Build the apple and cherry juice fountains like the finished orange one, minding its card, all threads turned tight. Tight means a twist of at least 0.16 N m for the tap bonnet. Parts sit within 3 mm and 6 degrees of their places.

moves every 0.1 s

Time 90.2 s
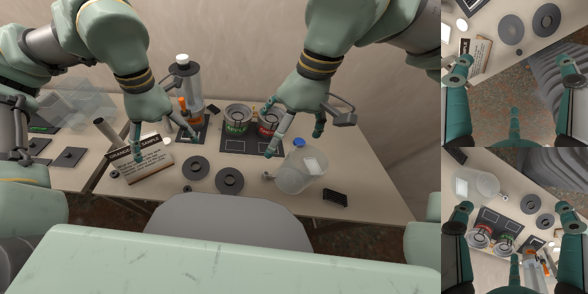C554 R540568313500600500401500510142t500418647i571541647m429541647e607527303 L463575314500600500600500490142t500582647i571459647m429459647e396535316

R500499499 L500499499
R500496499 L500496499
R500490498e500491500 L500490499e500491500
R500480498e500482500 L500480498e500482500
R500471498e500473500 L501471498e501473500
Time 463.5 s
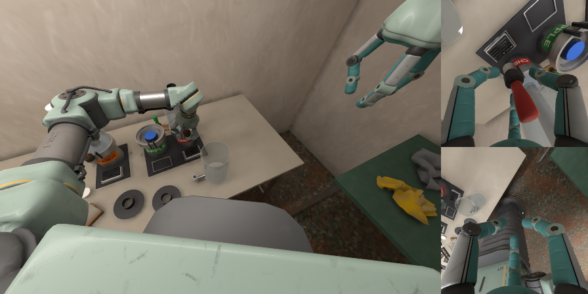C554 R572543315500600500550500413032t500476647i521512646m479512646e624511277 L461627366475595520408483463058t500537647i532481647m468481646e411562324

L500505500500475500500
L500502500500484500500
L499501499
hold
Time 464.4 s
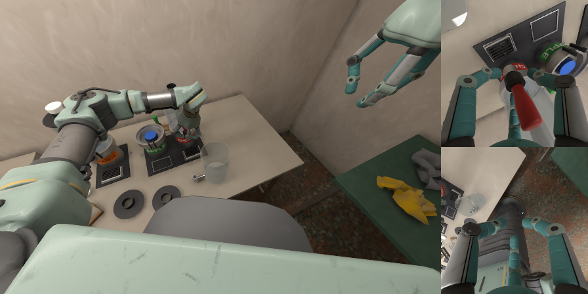C554 R572542315500600500550500413032t500476647i521512646m479512646e624511277 L461629366471594515419484444051t500533647i529484647m471483646e416564326

Lt500495500i495503500m504502500
Lt500495500i495503500m504502500
Lt500495500i495503500m504502500
L499499498500501499500t500495500i495503500m504502500
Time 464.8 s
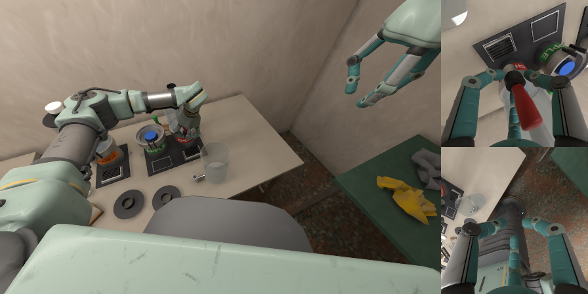C554 R572542315500600500550500413032t500476647i521512646m479512646e624511277 L461629366471594515419484443039t500527647i523487647m475485646e416564326

L499499498500505499500t500495500i495503500m504503500
L499499498500520500500t500495500i498501500m504503500
L498499498500536500500t500501500i500500499m504503500
L497499498500550500500t500501499m504502500e475489491
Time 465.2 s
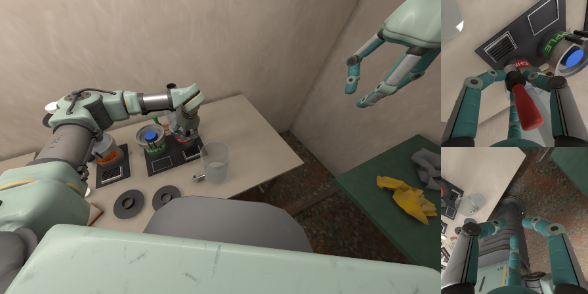C554 R572543315500600500550500413032t500476647i521512646m479512646e624511277 L461629366476595522407484466034t500525647i522487647m479488647e413564325

L496499497500556500500t500496498i496503498m502501499
L496499497500558500500t500490497i489508496m507504497
L496499498501559500500t500486495i484511493m513507493
L497499499501559500500t500486495i483512492m516509492e468495482
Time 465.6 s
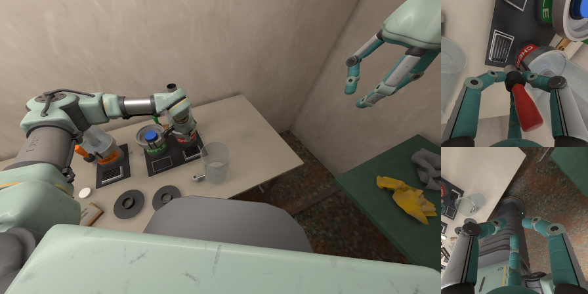C554 R572543315500600500550500413032t500476647i521512646m479512646e625511277 L461629366495595532407484532030t500523646i519487646m480489646e402561320

L497499499501556500500
L498498499500540500500m516508492
hold
Lt500489496i488511494m514506494
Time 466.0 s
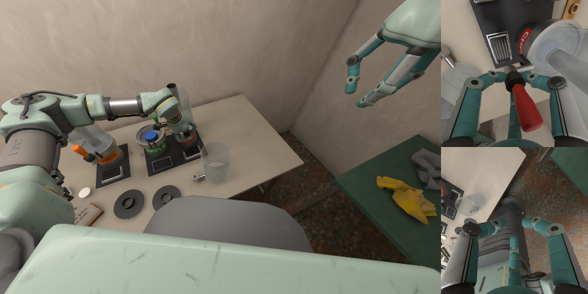C554 R572542315500600500550500413032t500476647i521512646m479512646e625511277 L461629366509595531429484569030t500523646i519487646m480490646e395559316

Lt500491497i490510496m512505495
Li490510495
hold
Lt500495498i494505497m506503497
L500498499501499500500t500499500i499500500m499500500
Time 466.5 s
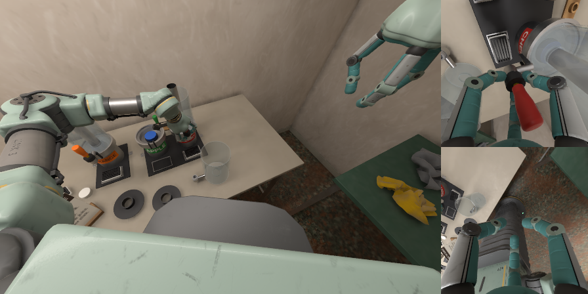C554 R572542315500600500550500413032t500476647i521512646m479512646e625511277 L461629366509595531429484569031t500523647i520487647m480489646e394559315

L500498499501489500500t500501500i501499500m499499500
L501498499500471500500t500503500i502499500m498499500
L503499499500455500500t500504500i503499500m497499500
L504499499500445500500t500504500i503498500m496498500
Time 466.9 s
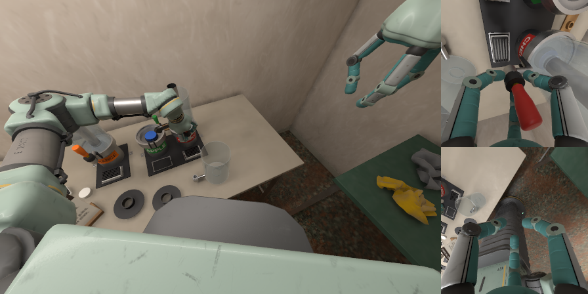C554 R572542315500600500550500413032t500476647i521512646m479512646e625511277 L461629366500595532414484548037t500526647i523486647m478487646e398560318

L504499500500442500500t500503500i503499500
L503499500500441500500e537503519
L502499500500441500500
L501499500501441500500i500501500
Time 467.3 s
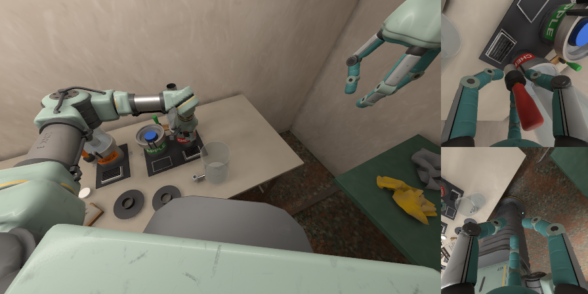C554 R572543315500600500550500413032t500476647i521512646m479512646e624511277 L461629366480595525403484482043t500529647i526485647m475486646e409561324

L501499500501451500500
L500499499500470500500
L500498499500487500500
hold
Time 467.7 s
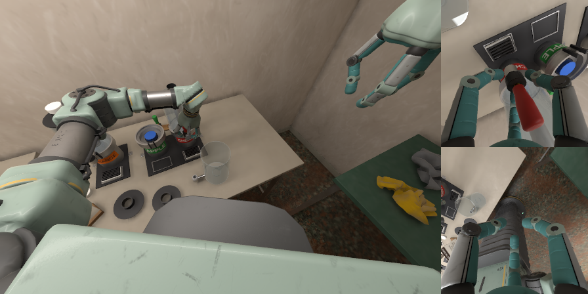C554 R572543315500600500550500413032t500476647i521512646m479512646e624511276 L461629366471595515419484443043t500529647i525485647m475485646e416562326

L499498499
hold
L499499499
hold
L499499499t500494500i495503500m504502500
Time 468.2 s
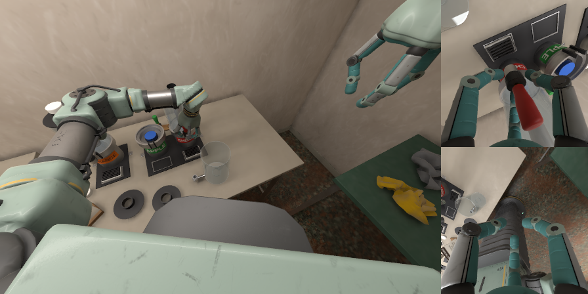C554 R572543315500600500550500413032t500476647i521512646m479512646e624511277 L461629366471595514420484442043t500529647i525485647m475486646e416562326

L498499499500501500500
Lt500494499i495503499m504502500
L498498499500502500500t500499499i495503499m504502500
Li499501499m504502500
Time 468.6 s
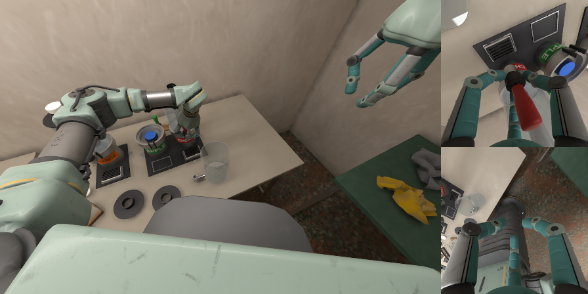C554 R572543315500600500550500413032t500476647i521512646m479512646e624511277 L461629366471595515419484444034t500525647i521487647m479488647e416562326

L499499500500502500500t500497499i497502499m502501499
L499499499500511500500t500491497i490506496m508505496
L498499498500528500500t500488496i487508494m510506495
L498499497500544500500t500489496
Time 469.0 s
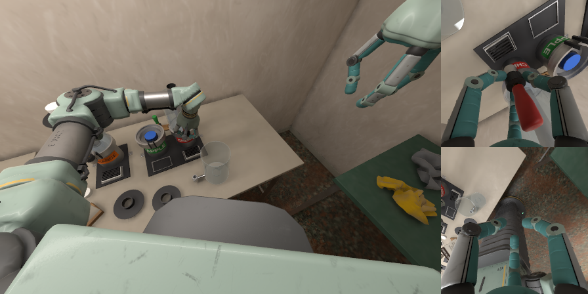C554 R572543315500600500550500413032t500476647i521512646m479512646e624511277 L461629366473595518413484454032t500524646i521488647m480489646e414562326

L497499497500554500500t500489496i487508494m511506495
L497499498500558500500t500488495i486509493m512507494
L496499498500559500500t500487495i484510492m514508493
L496499499500559500500i484511492m515509493
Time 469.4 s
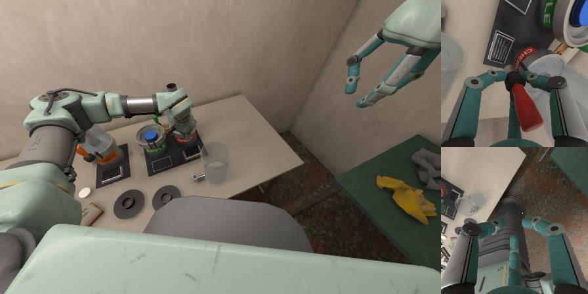C554 R572543315500600500550500413032t500476647i521512646m479512646e625511277 L461629366492595531404484525031t500523646i520488646m480488646e403561321

L496499499500559500500e471494483
L497499500501549500500
L498498500501530499500
hold
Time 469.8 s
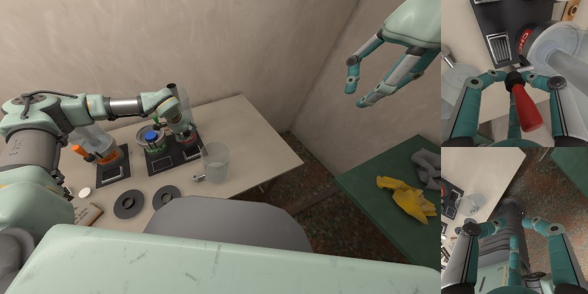C554 R572543315500600500550500413032t500476647i521512646m479512646e625511277 L460629366508595531429484569030t500523646i520488646m480489646e395559316

hold
Lt500489495i485511492m513508493
Lt500487495i484511492m515509493
Lt500490496i488509494m511507495
Lt500497499i496503499m504502499
L500498500500495500500t500501500i501500500m499500500
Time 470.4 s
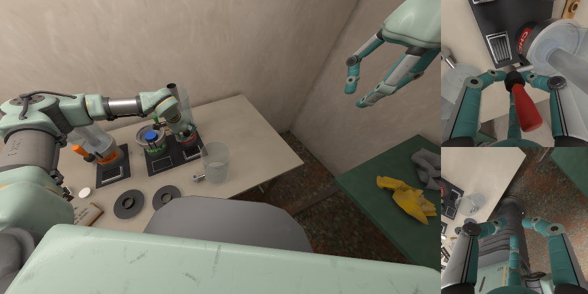C554 R572543315500600500550500413032t500476647i521512646m479512646e625511277 L460629366509595531430484569032t500523647i521487647m480488646e394559315

L501498499500480500500t500502500i501499500m498499500
L502499499500462500500t500503500i502499500m497499500
L503499499500449500500t500504500i503498500m496498500
L503499499500443501500m497499500
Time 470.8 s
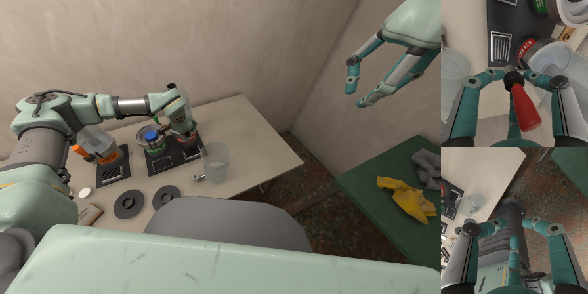C554 R572543315500600500550500413032t500476647i521512646m479512646e625511277 L461629367496595532407484534040t500527647i525485647m476486647e399560318

L503499500500441501500t500502500
L503499499500440501500t500501500
L502499500501440500500t500501500
L502498500501444500500t500501500i500500499m499499500
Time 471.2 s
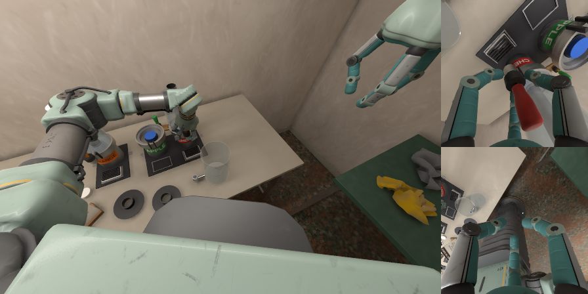C554 R572543315500600500550500413032t500476647i521512646m479512646e624511277 L461629367476595521408484466042t500529647i526485647m475486647e410562324

L501498500501461500500
L500498499500479500500
hold
hold
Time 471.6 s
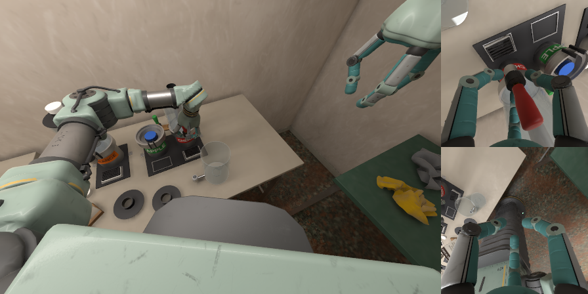C554 R572543315500600500550500413032t500476647i521512646m479512646e624511276 L461629366471595514420484442043t500529647i525485646m475485647e416563326

hold
hold
L499499499500501500500t500495500i497502500m504503500
L499499499500502500500
Lt500495500i497502500m504503500
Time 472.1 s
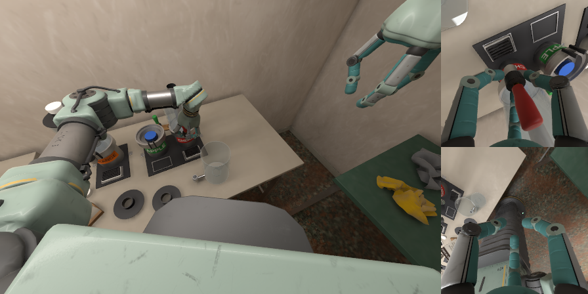C554 R572543315500600500550500413032t500476647i521512646m479512646e624511277 L461629366471595514420484443037t500526647i524486646m477487647e416563326

L499499499500502500500t500499500i497502500m505502500
Li497502500m505502500
L499499499500505500500t500501500i501500500m502501500
L499499498500519500500t500494498i495503498m505503497e493496498
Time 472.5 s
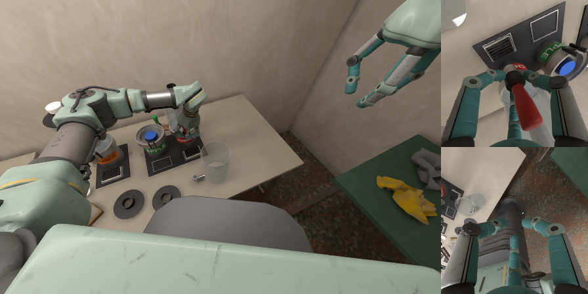C554 R572543315500600500550500413032t500476647i521512646m479512646e624511277 L461629367471595514419484444034t500526647i522487647m480488647e415563326

L498500497500536500500t500488496i488507495m511507494
L497499497500550500500t500485494i484510492m517509491
L497499497500556500500m516508492
L496499497500559500500i486510493
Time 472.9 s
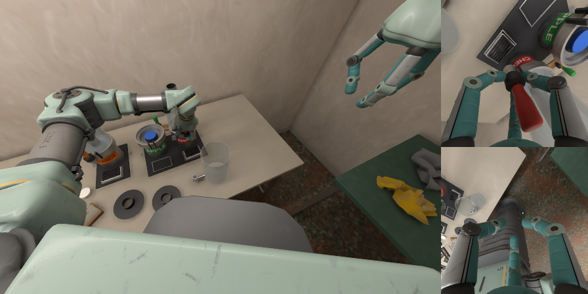C554 R572543315500600500550500413032t500476647i521512646m479512646e624511277 L461629366481595526402483491030t500523646i520487646m481490646e408561323

L496499498500559500500t500488495
L496499498500559500500
L497499499501556499500e472494483
L498499499501540499500
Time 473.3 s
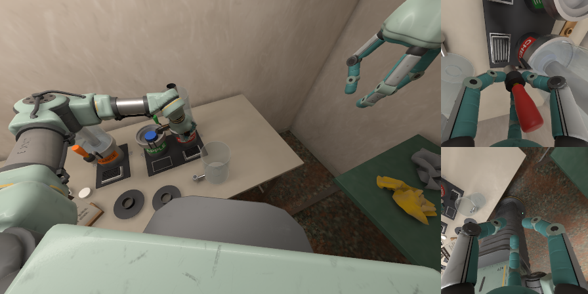C554 R572543315500600500550500413032t500476647i521512646m479512646e625511277 L460629366500595532414483549030t500523646i520487645m481490646e397560317

Li487511493m517507492
hold
hold
hold
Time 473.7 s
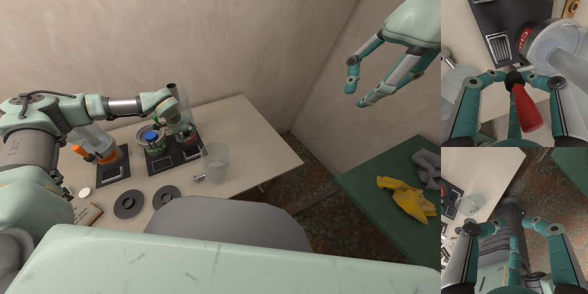C554 R572543315500600500550500413032t500476647i521512646m479512646e625511277 L460629366509595531430484569030t500523646i520487645m481489646e394559315

hold
L499498499t500494497i493505497m508504496
L499498499500496500500t500499500i499500500m500501500
L500498499500480500500t500502500i501499500m499499500
L502498499500462500500t500503500i502499500m498499500
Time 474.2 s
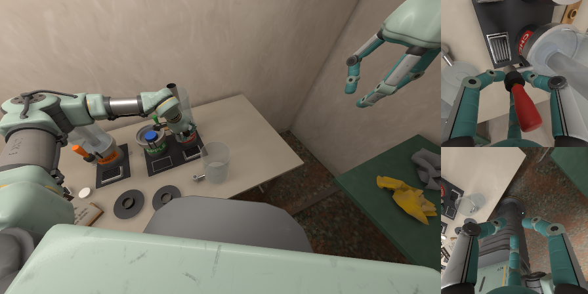C554 R572542315500600500550500413032t500476647i521512646m479512646e625511277 L460629366507595531426484565033t500524646i522486646m479488647e395559316

L503499499500449501500t500504500i503499500m497499500
L503499500500443501500
L503499500501441501500t500502500m497499500
L503498500501441500500t500502500m498498500
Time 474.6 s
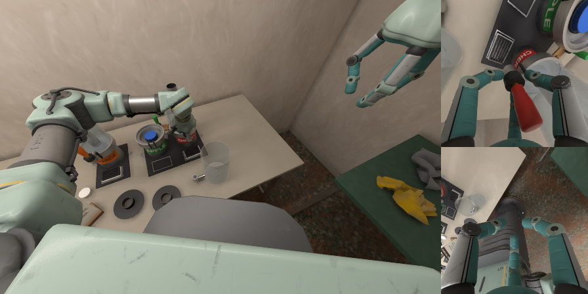C554 R572543315500600500550500413032t500476647i521512646m479512646e624511277 L460629366484595528401483500040t500528646i524485646m476487647e405561321

L502498500501441500500
L502499500500444500500m499499500
L501499500500460500500i501500500
Lm499500500
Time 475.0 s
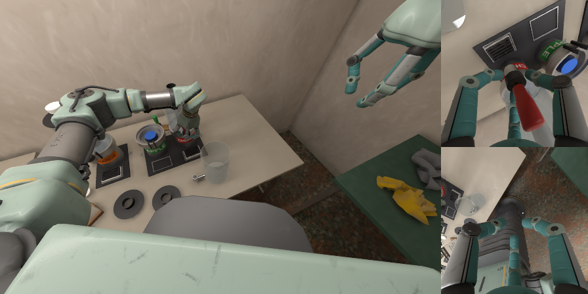C554 R572543315500600500550500413032t500476647i521512646m479512646e624511277 L461629366471595515418483445043t500529646i525485646m475485647e415563326

hold
hold
hold
L499498498t500495500i497502500m505502500
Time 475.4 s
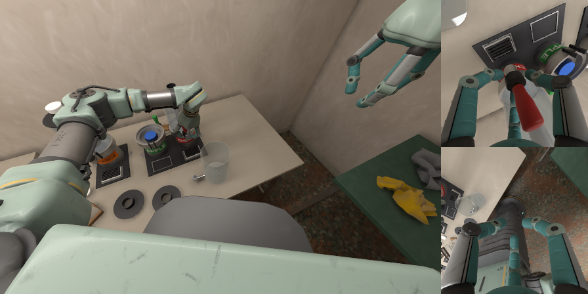C554 R572542315500600500550500413032t500476647i521512646m479512646e625511277 L461629366471595514419483443043t500529646i525485646m475485647e416563326

L499498498501500500500
Lt500495500i497502501m505503500
L499498499t500495500i497502501m504503500
L499498499500501500500t500501500i496503500m504503500
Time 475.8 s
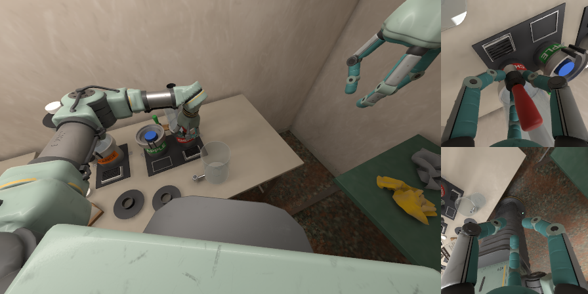C554 R572542315500600500550500413032t500476647i521512646m479512646e624511277 L461629366471594515419484443034t500524647i522487647m479488647e415563326

L499498499500505500500t500501500i495503500m500501500
L499499498500520500500t500494498i494504497m506504497
L498499497500536500500t500488496i489507495m512507494
L497499497500550500500t500488496i489507494m513507494
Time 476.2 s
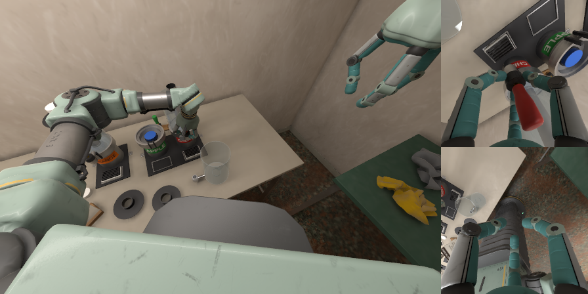C554 R572543315500600500550500413032t500476647i521512646m479512646e624511276 L461629366474594520410484459031t500524647i520488647m480489647e412562325

L496499497500556500500
L496499498500559500500i489507495e467495484
L496498498500559500500i489508495e467492483
L496498499500559500500t500489495i487509493m514508493
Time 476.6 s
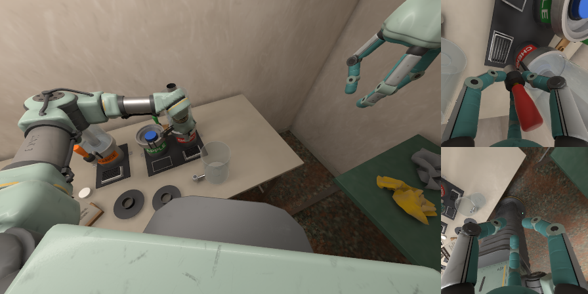C554 R572542315500600500550500413032t500476647i521512646m479512646e625511277 L460629366494595532407484533031t500523647i520487646m481489647e402560320

L497498499500556500500t500487495i486511493m516509492
L497498499501540500500t500487494i485511492m517510491
hold
L499498499
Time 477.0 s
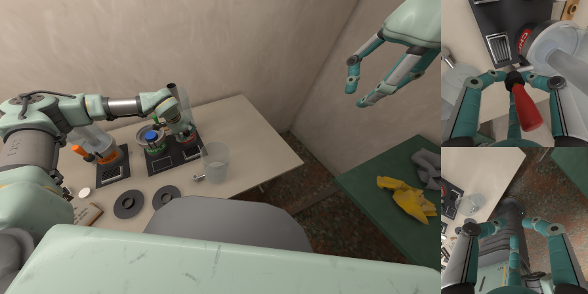C554 R572542315500600500550500413032t500476647i521512646m479512646e625511277 L460629366509594532429483569030t500523646i520487646m481488647e394559315

L500498499500501500500
hold
hold
L499498499500499500500t500493497i492506496m508505496
L499498499500495500500t500499500i499500500m500500501
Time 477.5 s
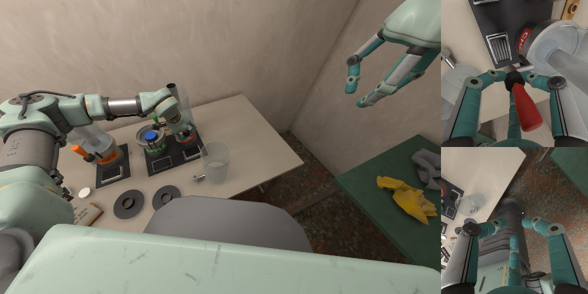C554 R572542315500600500550500413032t500476647i521512646m479512646e625511277 L460629366508595531429484569031t500523646i521487646m480488647e394559315

L500498499500480500500t500501500i501499500m499499500
L501498499500463500500t500503500i502499500m498499500
L503499499501449500500t500504500i503499500m497499499
L503499500501443500500t500505500i504498500m495499499
